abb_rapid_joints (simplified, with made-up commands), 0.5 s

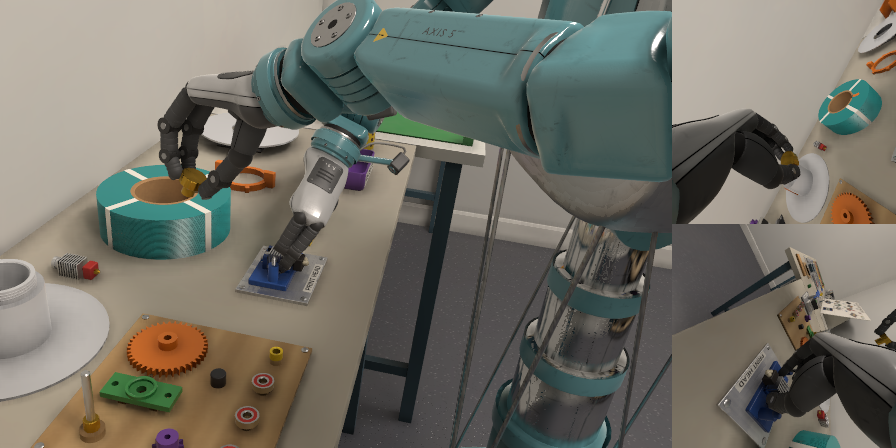R joints 36 23 -74 92 22 -43 -9, 421 -9 34, 36 -10 -93, 27 96 0, 17, tips 15 24 124, 16 68 125, 6 44 75. L joints 59 47 -80 109 20 -36 42, 519 121 198, 36 -10 -93, -70 62 -34, 18, tips 15 -30 124, 21 -63 125, 4 -63 125. Torso joints 417. Base. Camera 443 686 450, -10 -88 -46, -99 7 9
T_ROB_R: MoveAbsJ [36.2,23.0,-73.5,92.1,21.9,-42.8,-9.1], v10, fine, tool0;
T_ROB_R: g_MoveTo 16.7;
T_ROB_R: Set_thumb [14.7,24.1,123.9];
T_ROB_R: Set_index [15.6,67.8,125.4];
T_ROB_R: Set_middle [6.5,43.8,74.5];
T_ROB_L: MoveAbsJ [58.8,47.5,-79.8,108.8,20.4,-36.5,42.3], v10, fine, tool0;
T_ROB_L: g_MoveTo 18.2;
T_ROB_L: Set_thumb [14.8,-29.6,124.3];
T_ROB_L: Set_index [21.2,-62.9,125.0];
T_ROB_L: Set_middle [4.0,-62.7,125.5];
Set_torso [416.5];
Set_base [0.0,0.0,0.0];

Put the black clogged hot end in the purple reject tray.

T_ROB_R: MoveAbsJ [36.2,22.9,-73.5,92.1,21.9,-42.8,-9.1], v10, fine, tool0;
T_ROB_R: g_MoveTo 11.9;
T_ROB_R: Set_thumb [15.2,24.4,124.0];
T_ROB_R: Set_index [15.4,59.1,125.5];
T_ROB_R: Set_middle [6.6,43.6,73.8];
T_ROB_L: g_MoveTo 3.3;
T_ROB_L: Set_thumb [16.4,-42.3,120.6];
T_ROB_L: Set_index [20.5,-54.7,122.4];
T_ROB_L: Set_middle [3.8,-58.4,124.1];
Set_base [-0.2,0.0,0.0];
